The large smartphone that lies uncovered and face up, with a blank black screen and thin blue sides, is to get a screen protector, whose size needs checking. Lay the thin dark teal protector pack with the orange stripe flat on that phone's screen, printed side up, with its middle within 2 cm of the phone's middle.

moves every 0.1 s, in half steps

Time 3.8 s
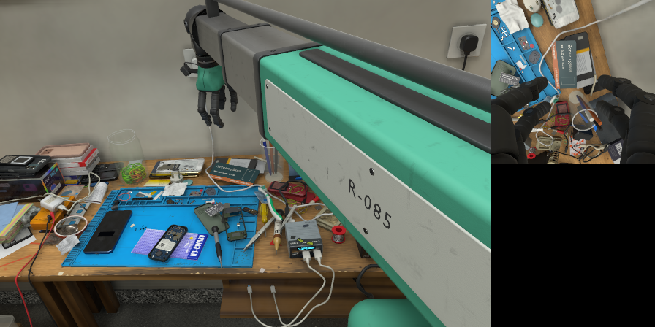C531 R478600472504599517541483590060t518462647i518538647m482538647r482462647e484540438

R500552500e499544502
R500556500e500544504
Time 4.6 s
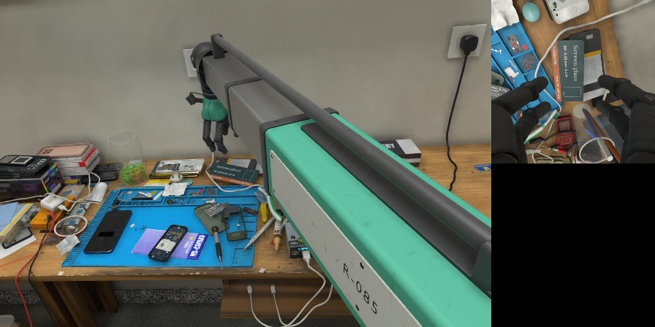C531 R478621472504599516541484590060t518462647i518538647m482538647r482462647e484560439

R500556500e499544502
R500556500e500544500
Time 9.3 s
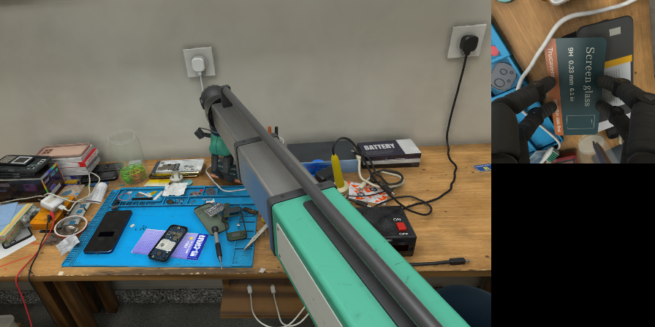C531 R479646473504599517541483590049t518472646i518537647m482537646r482470646e485585439

R499482502e499482502
R500484500e500486500
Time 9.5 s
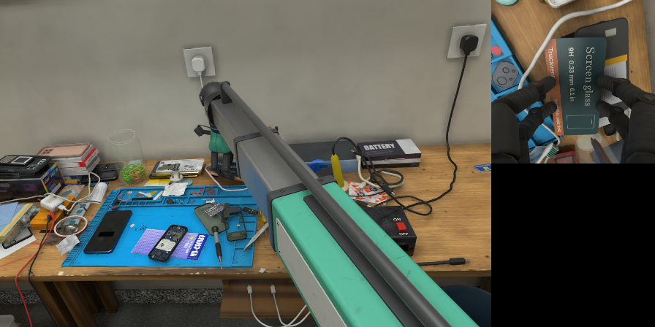C531 R479643473504599517541483590049t518472646i518537647m482537647r482470646e485583439

hold
R500500500
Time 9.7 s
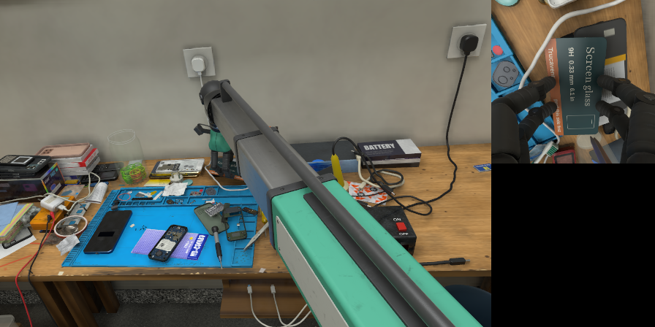C531 R479643473504599517541483590049t518472646i518537647m482537647r482470646e485582439

hold
hold
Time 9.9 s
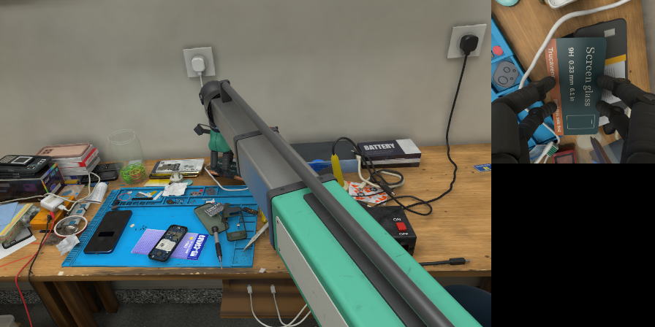C531 R479643473504599517541483590049t518472646i518537647m482537647r482470646e485582440

hold
hold
R502500501500504500500
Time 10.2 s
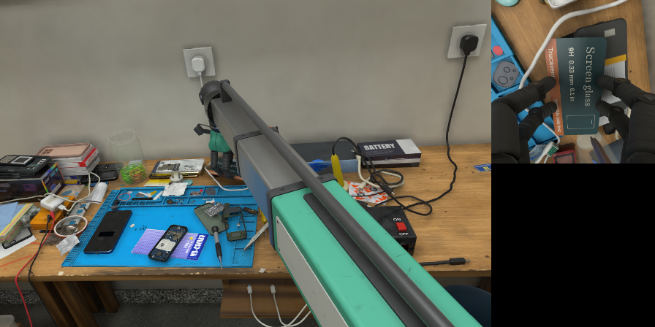C531 R479643473504599516541483590049t518472646i518537647m482537647r482470646e485582440

R504500505500508500500
R507500508500514500500
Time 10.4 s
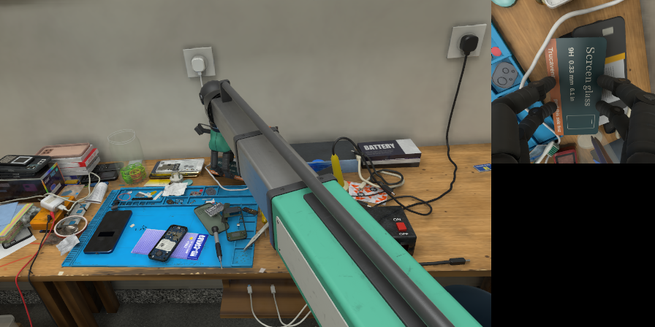C531 R480643474504599516544483588049t518472646i518537647m482537647r482470646e485582440

R506500510500518500500
R508500511500518500500
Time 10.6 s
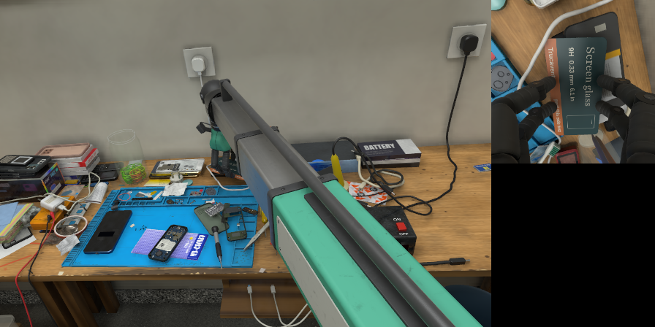C531 R480643475505599516550483585049t518472646i518537647m482537647r482470646e485582441

R508500511500518500500
R507500508500514500500
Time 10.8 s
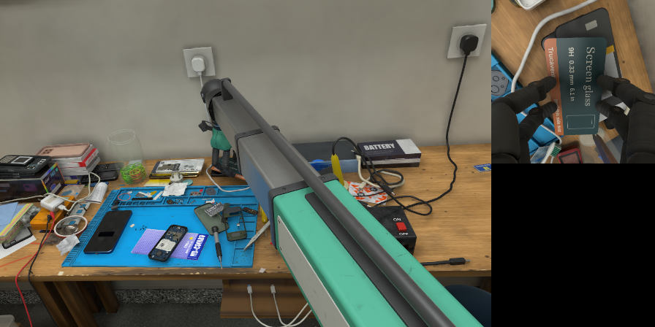C531 R481643476506599516555483582048t518473646i518537647m482537647r482470646e485582443

R504500505500510500500
hold
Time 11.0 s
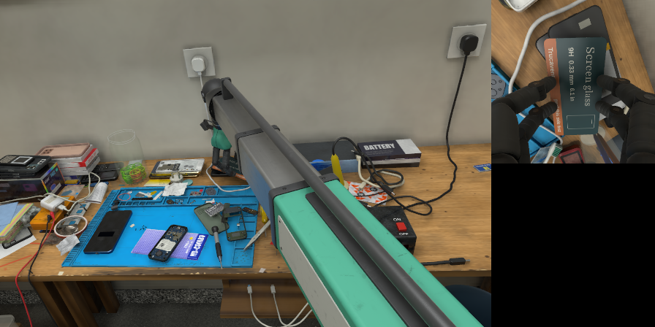C531 R482643477507599515559484579048t518473646i518537647m482537647r482471646e485582443

hold
hold
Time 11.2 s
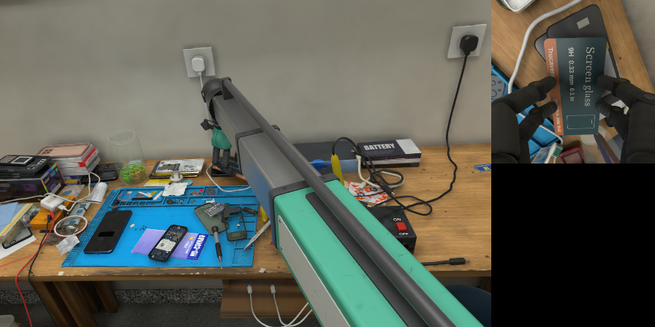C531 R482643477507599515559484579048t518473646i518537647m482537647r482470646e485582443

R500496500
R500482500e498482499
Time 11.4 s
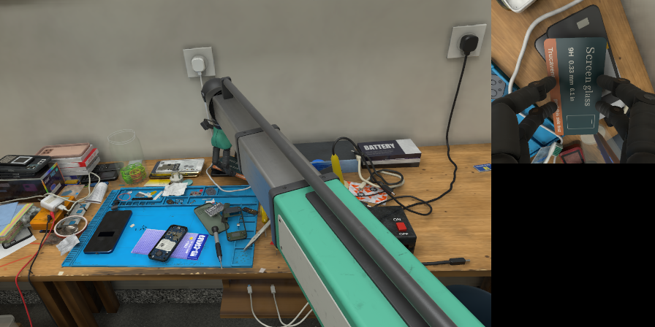C531 R482642477507599515559483579048t518473646i518537647m482537647r482470646e485582443

R500466500e498466499
R500454500e498458499
